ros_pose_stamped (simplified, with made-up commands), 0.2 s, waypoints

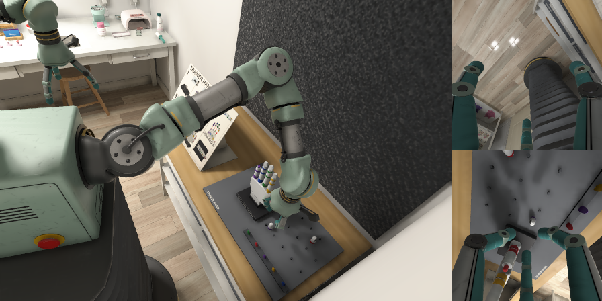R 7 -626 114, 14 -9 -99, -14 98 -11, 42, tips 0 -29 146, 25 14 146, -25 14 146. L 482 -14 336, 0 0 -100, 0 -100 0, 142, tips 0 82 147, 71 -41 147, -71 -41 147. Base. Camera -326 -276 820, 65 -26 -71, -27 -96 11
right_pose: {position: {x: 0.0068, y: -0.6259, z: 0.1140}, orientation: {x: -0.073, y: 0.994, z: -0.053, w: 0.067}}
right_gripper: {position: 0.0420}
right_thumb: {thumb_x: 0.0000, thumb_y: -0.0290, thumb_z: 0.1462}
right_index: {index_x: 0.0252, index_y: 0.0144, index_z: 0.1462}
right_middle: {middle_x: -0.0252, middle_y: 0.0143, middle_z: 0.1465}
left_pose: {position: {x: 0.4820, y: -0.0138, z: 0.3363}, orientation: {x: -1.000, y: 0.000, z: 0.001, w: 0.001}}
left_gripper: {position: 0.1421}
left_thumb: {thumb_x: 0.0000, thumb_y: 0.0820, thumb_z: 0.1466}
left_index: {index_x: 0.0711, index_y: -0.0410, index_z: 0.1465}
left_middle: {middle_x: -0.0711, middle_y: -0.0410, middle_z: 0.1465}
base: {forward: 0.0000, left: 0.0000, turn_left: 0.000}

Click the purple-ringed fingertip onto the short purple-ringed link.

right_pose: {position: {x: 0.0071, y: -0.6252, z: 0.0704}, orientation: {x: -0.071, y: 0.994, z: -0.055, w: 0.066}}
right_gripper: {position: 0.0418}
right_thumb: {thumb_x: 0.0000, thumb_y: -0.0291, thumb_z: 0.1462}
right_index: {index_x: 0.0254, index_y: 0.0144, index_z: 0.1462}
right_middle: {middle_x: -0.0253, middle_y: 0.0143, middle_z: 0.1464}
left_pose: {position: {x: 0.4818, y: -0.0134, z: 0.3366}, orientation: {x: -1.000, y: 0.000, z: 0.001, w: 0.001}}
